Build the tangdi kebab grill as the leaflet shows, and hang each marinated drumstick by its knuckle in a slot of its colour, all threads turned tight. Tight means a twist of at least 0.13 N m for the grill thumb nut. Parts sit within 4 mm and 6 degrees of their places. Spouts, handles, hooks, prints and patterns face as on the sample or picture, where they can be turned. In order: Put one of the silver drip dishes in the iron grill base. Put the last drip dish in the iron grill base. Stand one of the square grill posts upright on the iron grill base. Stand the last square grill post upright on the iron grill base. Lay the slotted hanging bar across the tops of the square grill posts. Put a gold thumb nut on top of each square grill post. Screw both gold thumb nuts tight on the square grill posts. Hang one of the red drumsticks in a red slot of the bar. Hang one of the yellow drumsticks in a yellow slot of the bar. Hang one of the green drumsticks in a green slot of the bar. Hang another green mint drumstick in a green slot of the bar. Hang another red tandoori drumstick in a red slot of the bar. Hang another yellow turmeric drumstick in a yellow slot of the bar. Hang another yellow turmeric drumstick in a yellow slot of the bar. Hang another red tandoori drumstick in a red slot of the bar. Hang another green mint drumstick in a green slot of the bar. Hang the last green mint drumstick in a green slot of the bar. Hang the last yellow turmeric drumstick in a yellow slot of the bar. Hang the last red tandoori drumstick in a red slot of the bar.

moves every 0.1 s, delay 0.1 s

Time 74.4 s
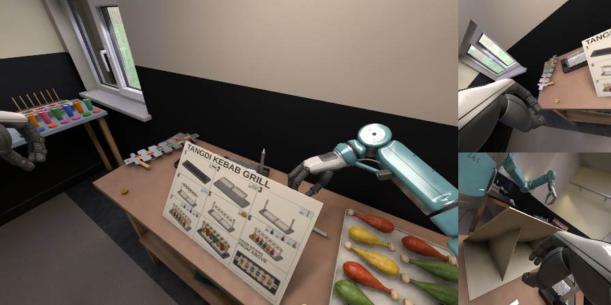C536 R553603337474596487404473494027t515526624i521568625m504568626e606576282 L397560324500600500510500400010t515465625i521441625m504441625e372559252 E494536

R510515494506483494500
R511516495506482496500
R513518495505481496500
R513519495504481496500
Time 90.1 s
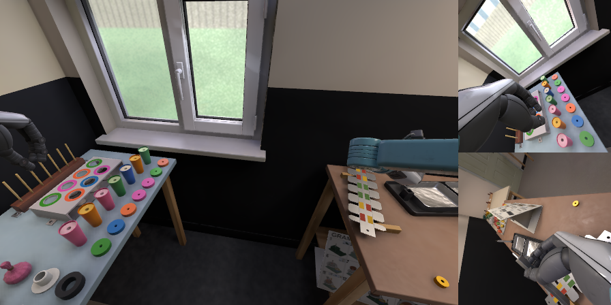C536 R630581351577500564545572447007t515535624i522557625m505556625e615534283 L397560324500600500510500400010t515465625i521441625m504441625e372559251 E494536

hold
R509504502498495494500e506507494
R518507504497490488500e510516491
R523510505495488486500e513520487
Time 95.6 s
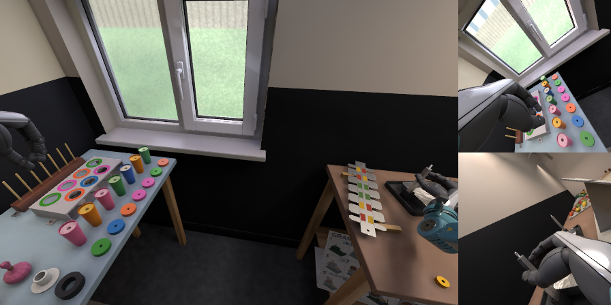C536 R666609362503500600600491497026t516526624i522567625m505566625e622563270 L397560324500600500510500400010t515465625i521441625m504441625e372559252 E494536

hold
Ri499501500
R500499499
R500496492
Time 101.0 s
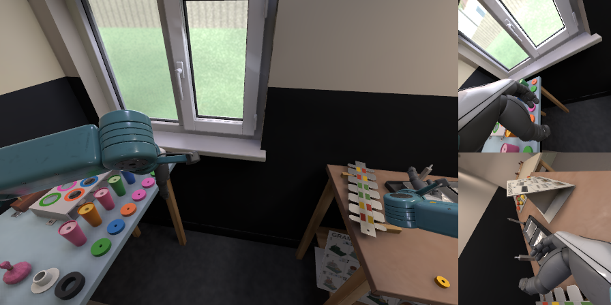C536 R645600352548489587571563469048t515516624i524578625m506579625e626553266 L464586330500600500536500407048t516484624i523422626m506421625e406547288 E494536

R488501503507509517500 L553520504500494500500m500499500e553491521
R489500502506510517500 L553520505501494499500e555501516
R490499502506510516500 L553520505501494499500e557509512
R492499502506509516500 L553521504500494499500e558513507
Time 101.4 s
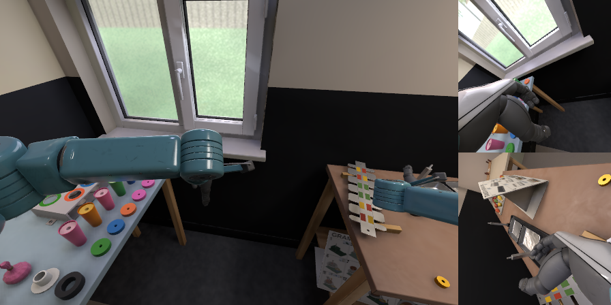C536 R640600352561495579549580467051t515514624i524580625m507580625e625553269 L486595332500600500544500410051t515486624i523420626m506420625e429546296 E494536

R493500503506509516500 L553521505500494500500e559513502
R493499503506510516500 L553519505500495500500e559512497
R492499502505510517500 L550519504501495500500e557516492
R492499503505510517500 L541516503501496499500
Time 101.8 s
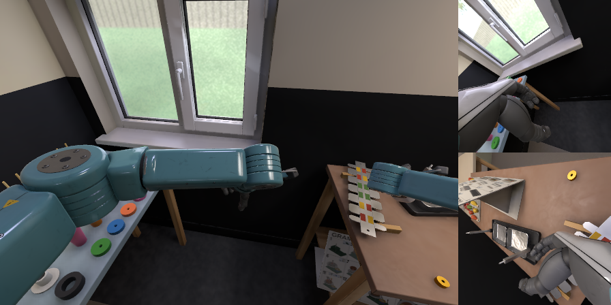C536 R638600353572504569525592469051t515514624i524580625m507580625e624552271 L508603334499600499552500414051t515486624i523420626m506420625e454551295 E494536

R493499503506510516500 L530511502501497499500
R492498503506510516500 L515506502
R492498503506510516500 L505502501
R491498503506510516500
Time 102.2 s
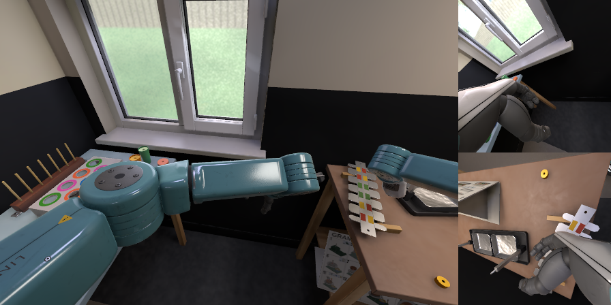C536 R635600354579517559498597476051t515514624i524580625m507580625e623551272 L519607335500600500555500416051t515486624i523420626m506420625e463554292 E494536

R491499503505510514500
R494499502503507509500
hold
R500500500
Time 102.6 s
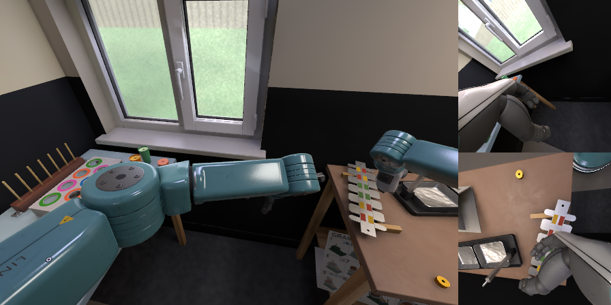C536 R632600354582527551479596483051t515514624i524580625m507580625e622551274 L519607335500600500555500416051t515486624i523420626m506420625e463554292 E494536

hold
hold
R495500502501505506500e498496503
R490499504503510512500
R488498505504512515500
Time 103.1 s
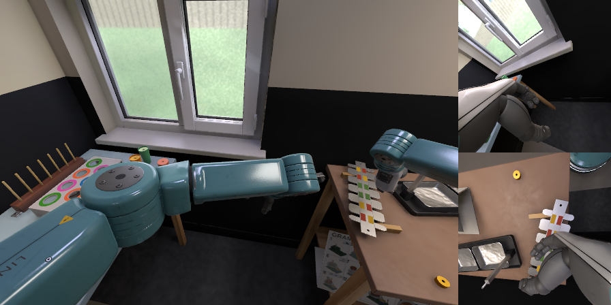C536 R631600355582531548473595485051t515514624i524580625m507580625e621550275 L519607335500600500555500416051t515486624i523420626m506420625e463554292 E494536

R488498505504513515500
R488498505504514514500
R487498505504513514500
R487499505504513515500
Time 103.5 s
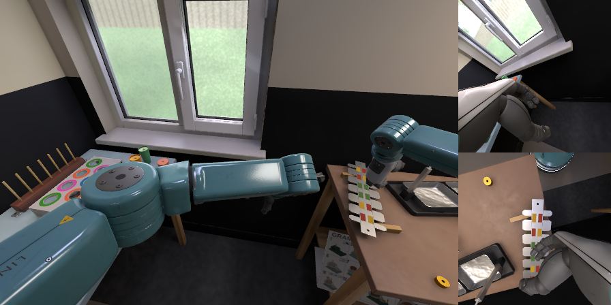C536 R625600356582548532450586500051t515514624i524580625m507580625e619550278 L519607335500600500555500416051t515486624i523420626m506420625e463554292 E494536

R488498505504513515500
R488498505504513514500
R487498505504513514500
R488499505503513514500
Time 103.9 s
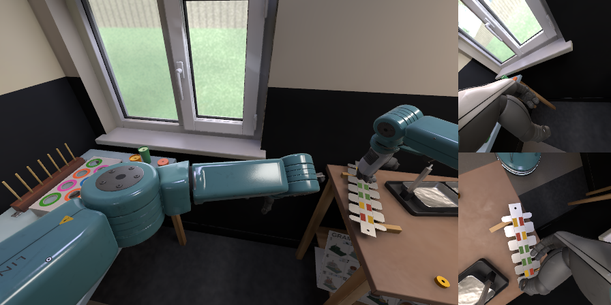C536 R620600358576561522436575513051t515514624i524580625m507580625e618550280 L519607335500600500555500416051t515486624i523420626m506420625e463554292 E494536

R488499505503513514500
R488499505504513514500
R487498506504514515500
R486498506504514515500
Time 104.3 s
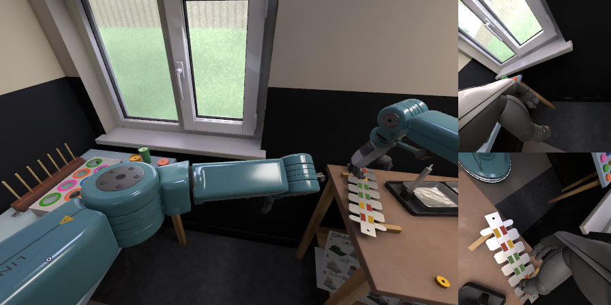C536 R614600360565575512426560530051t515514624i524580625m507580625e617550281 L519607335500600500555500416051t515486624i523420626m506420625e463554292 E494536

R484498507504513514500
R482498508503513514500
R480499509503513514500
R478499510503513514500e496500505
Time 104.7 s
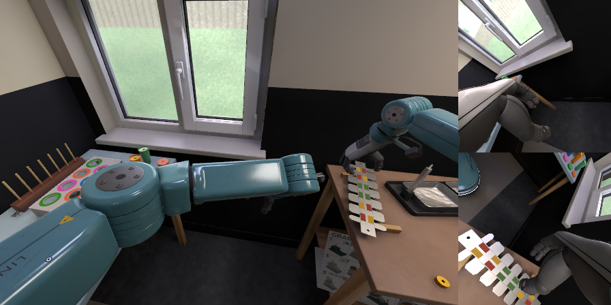C536 R607599362549587504423542548051t515514624i524580625m507580625e615551283 L519607335500600500555500416051t515486624i523420626m506420625e463554292 E494536

R477498511503514514500
R476497512502514515500
R474499512502513515500
R474499512503513514500
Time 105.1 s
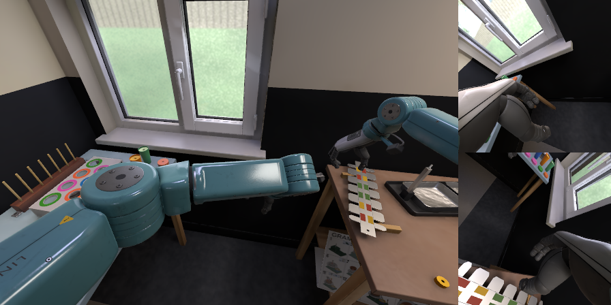C536 R596599367531595499427524564051t515514624i524580625m507580625e613552285 L519607335500600500555500416051t515486624i523420626m506420625e463554292 E494536

R475499511503514514500
R475499511503514514500
R476499510502513514500
R480500508502510512500
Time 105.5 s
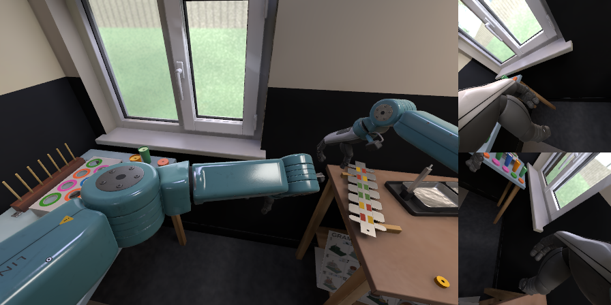C536 R585599372511599499438508578051t515514624i524580625m507580625e612555286 L519607335500600500555500416051t515486624i523420626m506420625e463554292 E494536

R486499506502507508500
R493500503501504504500
R497500501
hold
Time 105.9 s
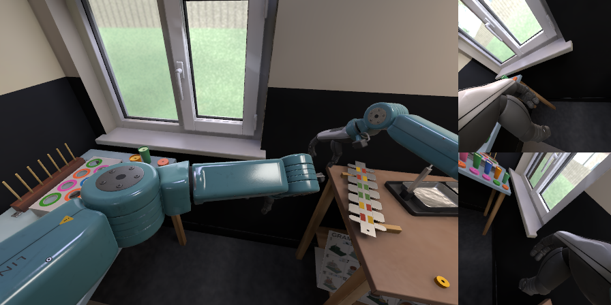C536 R579599374500600500445500584051t515514624i524580625m507580625e611556286 L519607335500600500555500416051t515486624i523420626m506420625e463554292 E494536

R500500500
hold
Re501494501
Re503487500
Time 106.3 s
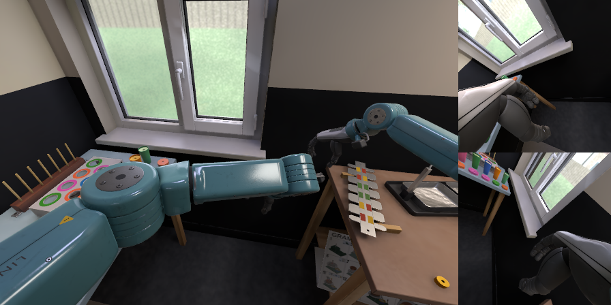C536 R579599374500600500445500584051t515514624i524580625m507580625e612555286 L519607335500600500555500416051t515486624i523420626m506420625e463554292 E494536

Re503483500
Re503483499
Re501484502
Re501484500
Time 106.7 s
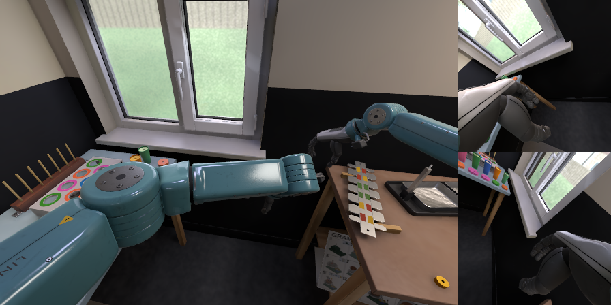C536 R579599374500600500445500584051t515514624i524580625m507580625e613548286 L519607335500600500555500416051t515486624i523420626m506420625e463554292 E494536

Re500484501
Re499485502
Re498484502
Re497483503
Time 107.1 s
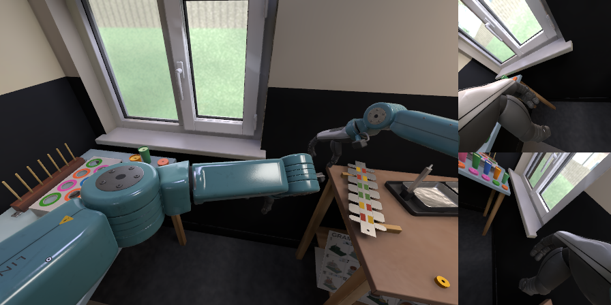C536 R579599374500600500445500584051t515514624i524580625m507580625e612542287 L519607335500600500555500416051t515486624i523420626m506420625e463554292 E494536

Re497484502
Re497487502
hold
hold
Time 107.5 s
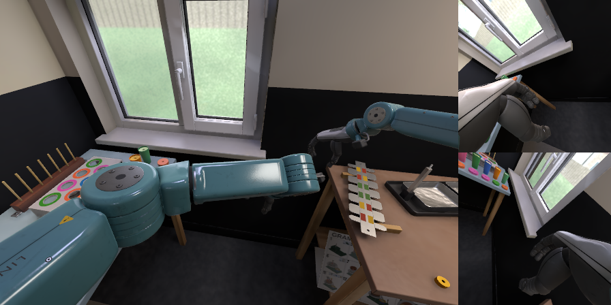C536 R579599374500600500445500584051t515514624i524580625m507580625e611536287 L519607335500600500555500416051t515486624i523420626m506420625e463554292 E494536

hold
hold
B499496502
B496490505
R501500500 B494483508
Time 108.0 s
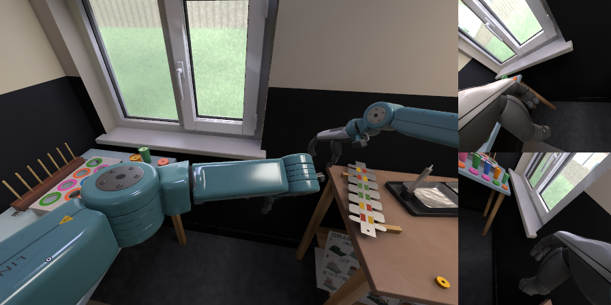C537 R579599374500600500445500584051t515514624i524580625m507580625e611536287 L519607335500600500555500416051t515486624i523420626m506420625e463554292 E494536

B492477512
B489470515
B487464519
L501500499 B486458522
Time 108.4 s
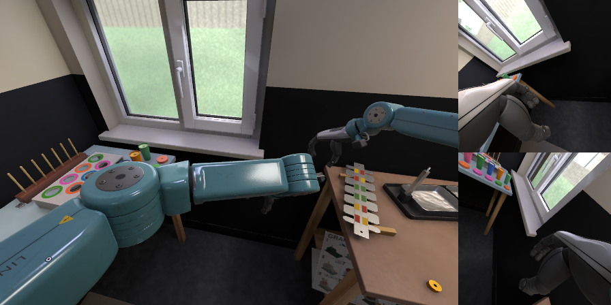C536 R579598374500600500445500584051t515514624i524580625m507580625e612536287 L519607335500600500555500416051t515486624i523420626m506420625e463554292 E494536

B484453524
B482448526
B481444528
B480440530
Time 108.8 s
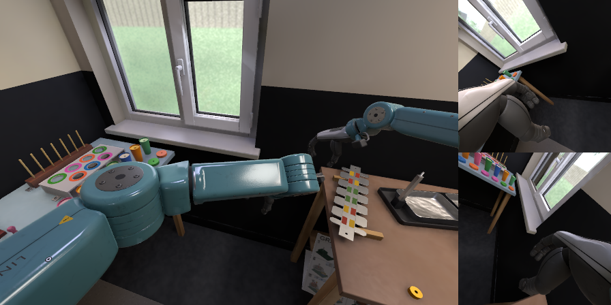C536 R579598374500600500445500584051t515514624i524580625m507580625e611536287 L519607335500600500555500416051t515486624i523420626m506420625e463554292 E494536

B479437532
B478435534
B478434534
B478433534
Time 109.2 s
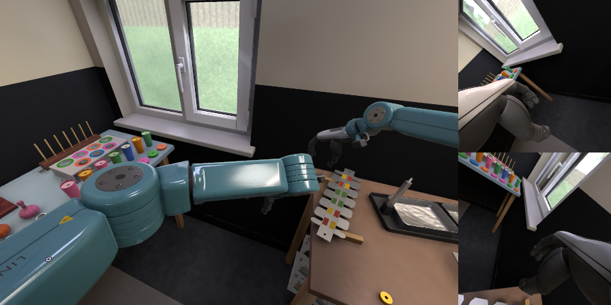C536 R579598374500600500445500584051t515514624i524580625m507580625e611536287 L519607335500600500555500416051t515486624i523420626m506420625e463554292 E494536

B478432534
B478432535
B478434534
B478436533
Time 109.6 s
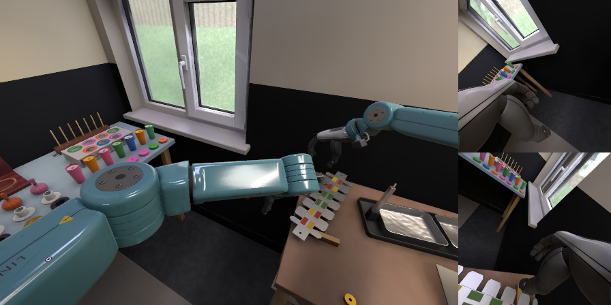C536 R579599374500600500445500584051t515514624i524580625m507580625e611536287 L519607334500600500555500416051t515486624i523420626m506420625e463554292 E494536

B479439531
B480442529
B482446528
B483450526
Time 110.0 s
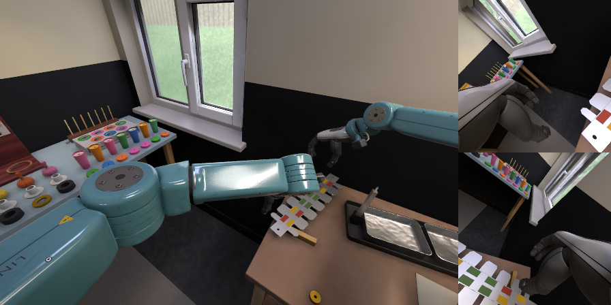C536 R579599374500600500445500584051t515514624i524580625m507580625e611536287 L519607335500600500555500416051t515486624i523420626m506420625e462554292 E494536

B485455523
B487461520
B488467517
B490473514
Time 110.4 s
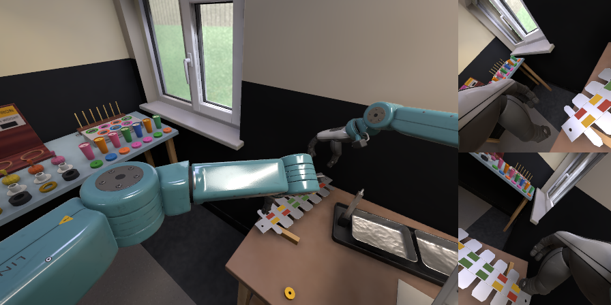C536 R579599374500600500445500584051t515514624i524580625m507580625e611536287 L519607334500600500555500416051t515486624i523420626m506420625e462554292 E494536

B493480510
B495487507
B497493503
hold
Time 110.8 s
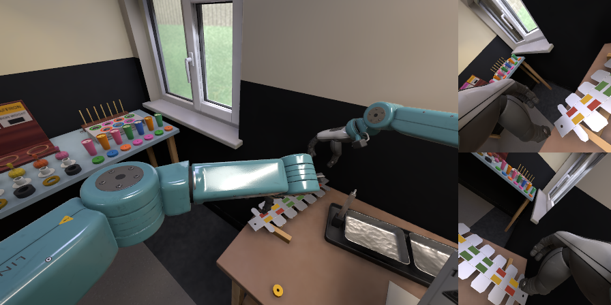C536 R579599374500600500445500584051t515514624i524580625m507580625e611536287 L519607334500600500555500416051t515486624i523420626m506420625e463554292 E494536

hold
hold
hold
hold
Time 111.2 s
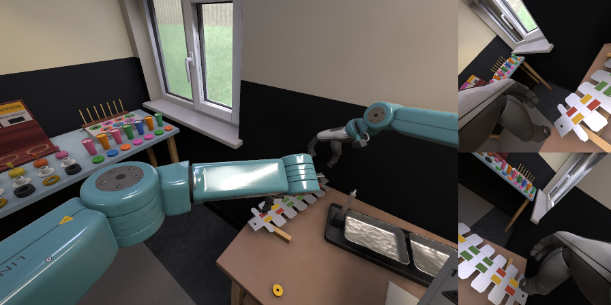C536 R579599374500600500445500584051t515514624i524580625m507580625e611536287 L519607334500600500555500416051t515486624i523420626m506420625e463554292 E494536

R503508502 L501508500
R506518504 L501518499
R510529506 L502527499500499500500
R512535507 L502530499
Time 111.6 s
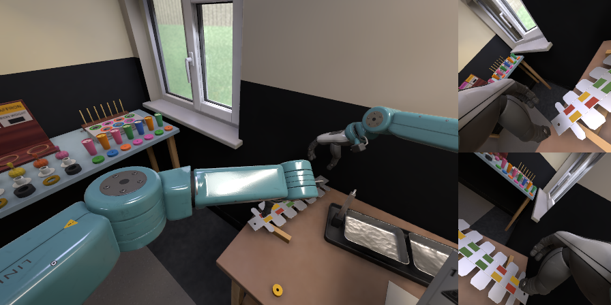C536 R581605375500600500445500584051t515514624i524580625m507580625e610540289 L519614334500600500555500417051t515486624i523420626m506420625e464558291 E494536

R513538507 L502526499e505519494
R512536507501499500500 L501519499e503516495
R510529506 L500511499500500500500e502510497
R507521504 L500504500
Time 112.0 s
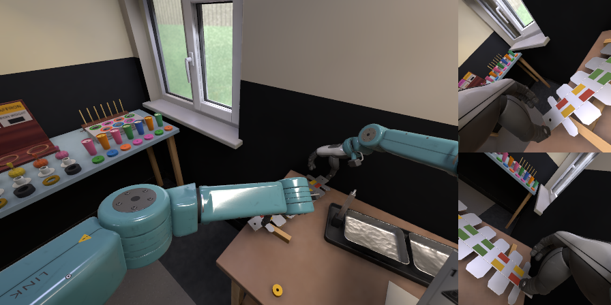C536 R587621378500600500444500583051t515514624i524580625m507580625e606550292 L520622334500600500556500417051t515486624i523420626m506420625e465564289 E494536

R504511502500500500500
hold
hold
hold
hold
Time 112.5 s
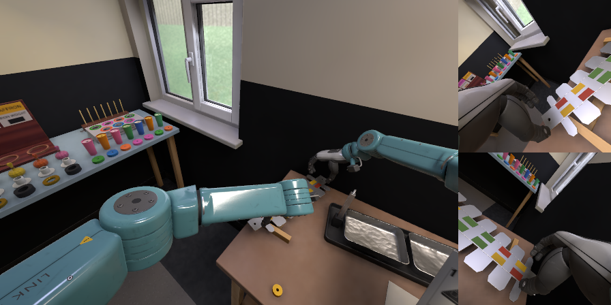C536 R587622379500600500444500583051t515514624i524580625m507580625e605552292 L520622334500600500555500417051t515486624i523420626m506420625e465564289 E494536

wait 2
L500507500
L500514500
L500519499e502517493
L499520499
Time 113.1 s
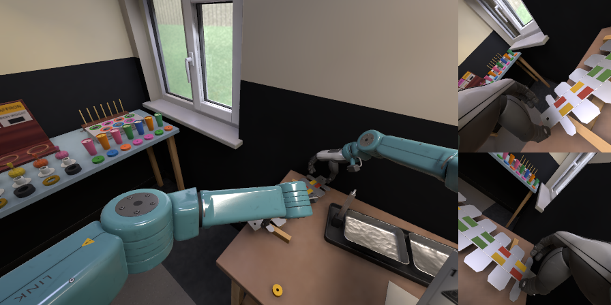C536 R587622379500600500444500583051t515514624i524580625m507580625e605552292 L520626334500600500555500417051t515486624i523420626m506420625e466567287 E494536

L499519499
L500516500
L500509500
hold
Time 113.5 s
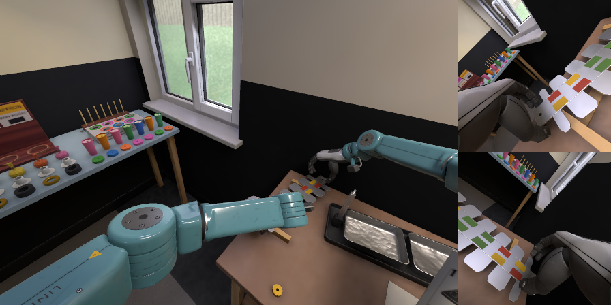C536 R587622379500600500444500583051t515514624i524580625m507580625e605552292 L520633334500600500556500417051t515486624i523420626m506420625e467571285 E494536

L500500500
Lt500497500i500503500m500503500
Lt500495500i500505500m500505500
Lt500495500i500505500m500505500
Lt500495500i500505500m500505500
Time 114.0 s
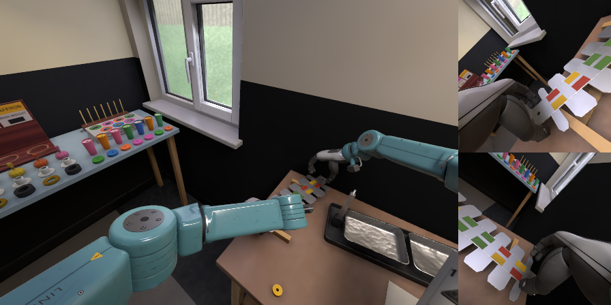C536 R587622379500600500444500583051t515514624i524580625m507580625e605552292 L520634334500600500556500417043t515482624i523424626m506424625e467571285 E494536

Lt500496500i500506500m500505500
Lt500496500i500506500m500505500
Lt500501500i500501500m500505500
Lt500497499i500502499m500501499
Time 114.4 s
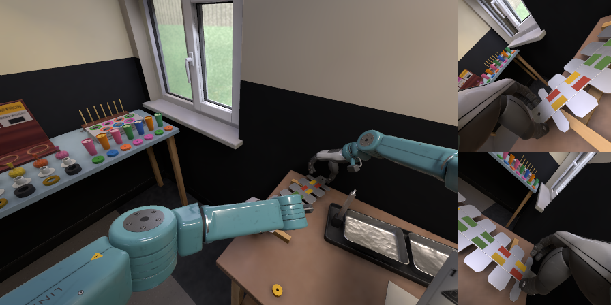C536 R587622379500600500444500583051t515514624i524580625m507580625e605552292 L520634334500600500556500417037t516481625i524429626m506429626e467571285 E494536

Lt500491499i500503499m500502499
Lt501486497i500506498m500503498
L499500499m500505499
L494500496i499507499m500506499
L489500493m500506498
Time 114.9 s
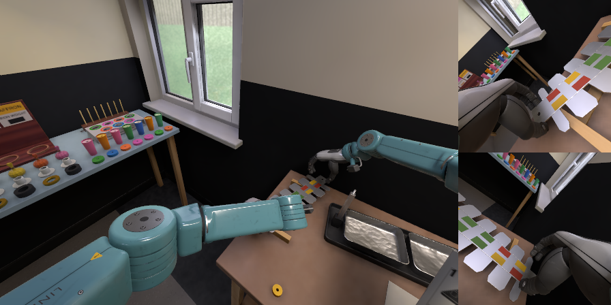C536 R587622379500600500444500583051t515514624i524580625m507580625e605552292 L519634333500600500555500417035t516479624i524429625m507428625e466572286 E494536

L485500491
L485500490t500488498
L486499490
L488499491
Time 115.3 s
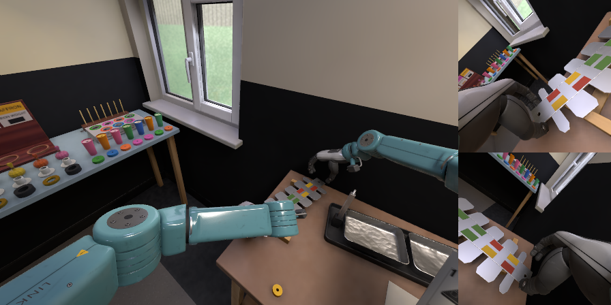C536 R587622379500600500444500583051t515514624i524580625m507580625e605552292 L513634329500600500555500417035t515479624i524429625m507429625e458573288 E494536

L492500495
hold
hold
hold
hold
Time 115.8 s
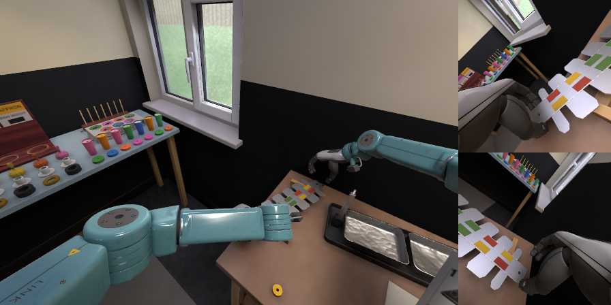C536 R587622379500600500444500583051t515514624i524580625m507580625e605552292 L511634328500600500556500417035t515479624i524429625m507429625e455574288 E494536

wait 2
R500507500
R500514500
R500520500
R501520500
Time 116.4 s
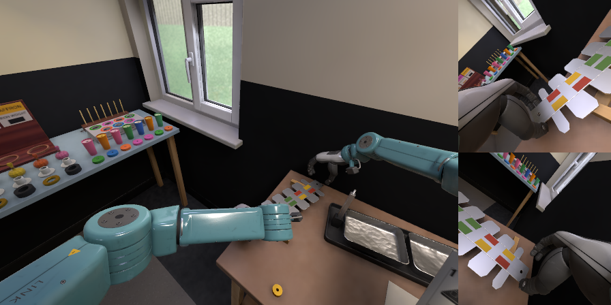C536 R587626379500600500444500583051t515514624i524580625m507580625e603555293 L511634328500600500556500417035t515479624i524429625m507429625e455574288 E494536

R501519500500501500500
R501515500 Lt502487498
R500509500
hold
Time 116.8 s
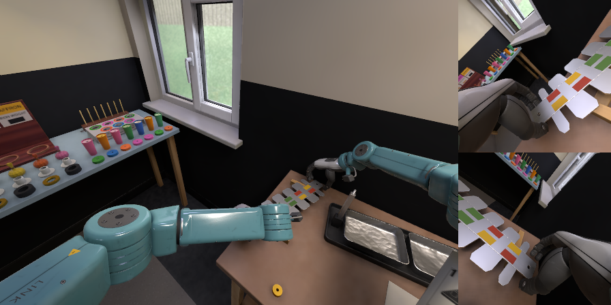C536 R588633379500600500445500584051t515514624i524580625m507580625e601560294 L511634328500600500556500417035t515479624i524429625m507429625e455574288 E494536

hold
Rt500503500i500498500m499498500
Rt500505500i500495500m499495500
hold
Rt500504500i500495500m500495500
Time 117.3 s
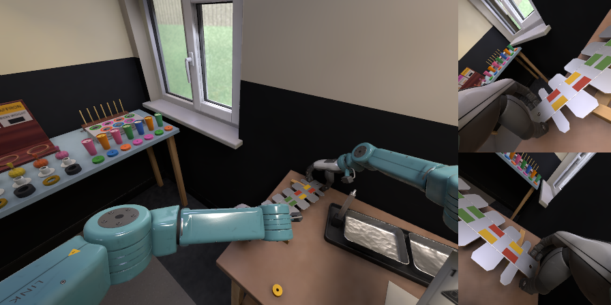C536 R588634379500600500445500584045t515517624i524577625m506577625e601560294 L511634328500600500555500417035t516479624i524429625m507429625e455574288 E494536

Rt500504500i500496500m500496500
Rt500504500i500496500m500496500
Rt500504500i500496500m500496500
Rt500501500i500501500m501500500
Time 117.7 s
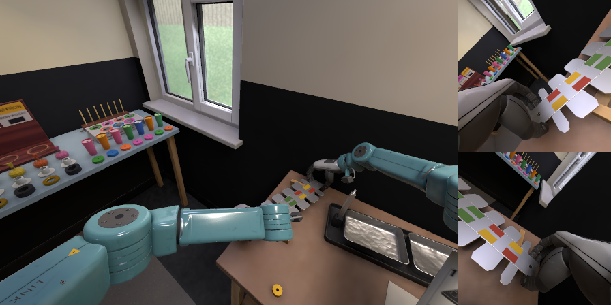C536 R588634379500600500445500584038t515520625i524573625m507573625e601560294 L511634328500600500555500417035t516479624i524429625m507429625e455574288 E494536

Rt500505499i500499500m500499499
Rt501510498i500497499m500497499
R500499499t501512497i499495499m500495498 L500498500
R500489499t501510498m500494499 L500488500
R500477500t501510498i499494499m500493498e509483498 L500477500
R500472500e509480498 L500472500
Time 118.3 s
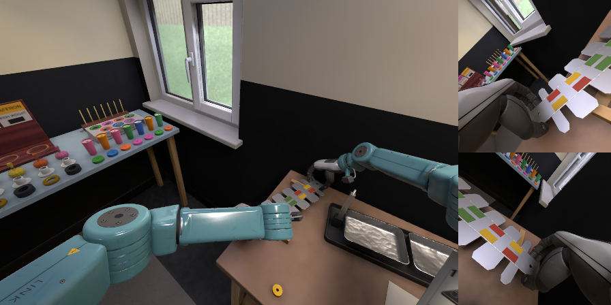C536 R588631378500600500445500584036t515522624i523573625m507573625e603556293 L511631328500600500555500417035t516479624i524429625m507429625e454572289 E494536

R499473500e508481497 L498473500
R494474500500502500500e508481497 L491474504500502500500
R489473499500504500500e508479497 L483474509500504500500
R483469499500505500500e507476495 L475470513500505500500
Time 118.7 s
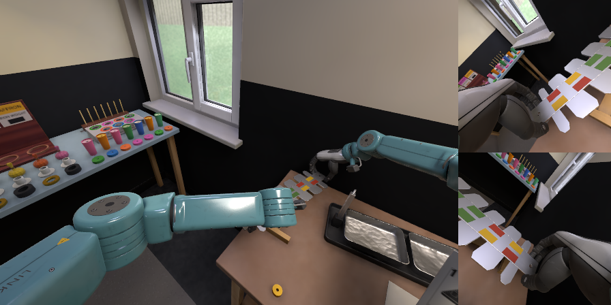C536 R586620378500600500447500585035t515522624i523572625m507572625e606548291 L509619329500600500554500416035t516479624i524429625m507429625e449567292 E494536

R481465498500506500500e505473497 L471466515500506500500e468473510
R479464498500506501500e503471497 L469464516500506500500e465471508
R479463498500506501500 L469463516500506500500e467474505
R479464498500507500500 L470464516499506500500e469478502
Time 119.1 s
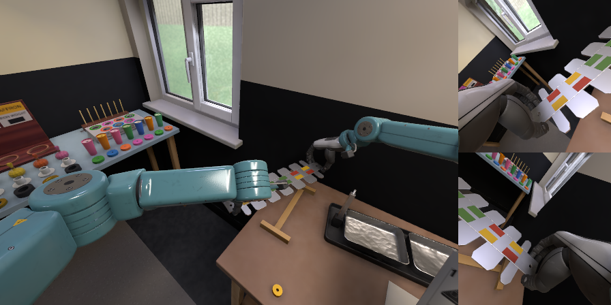C536 R578606378500600501454499589035t515522624i523572625m507572625e608537290 L497605335500600501547500412035t516479624i524429625m507429625e435556295 E494536

R479463498500507500500 L470464517499506501500e470478500
R478463498500507500500e497482498 L470464517500506501500e471479498
R479465497499506500500 L471465516500506500500e472481496
R482469498500505500500 L475469514500505500500e478484496
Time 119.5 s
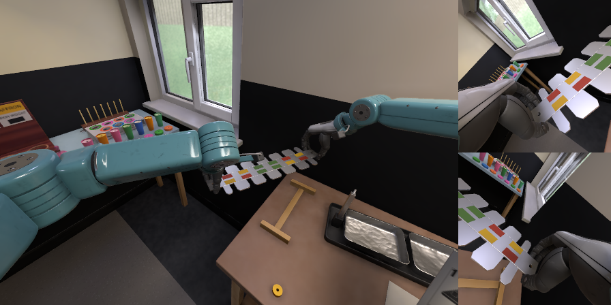C536 R569590377500600501463499593035t515522624i524572625m507572625e607528289 L484590342500600500538500408035t516479624i524429625m507429625e423548294 E494536

R486476498500504500500 L481476511500504500500e483487496
R492487499500503500500 L489486506
hold
hold
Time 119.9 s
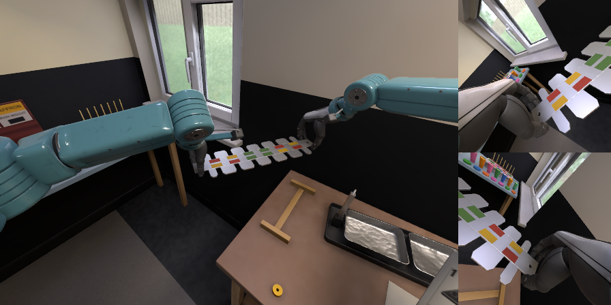C536 R564582376500600500467500595035t515522624i524572625m507572625e605524290 L478582346500600500534500406035t516479624i524429625m507429625e419544294 E494536

hold
R500499500 L500500500
hold
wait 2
B500501494
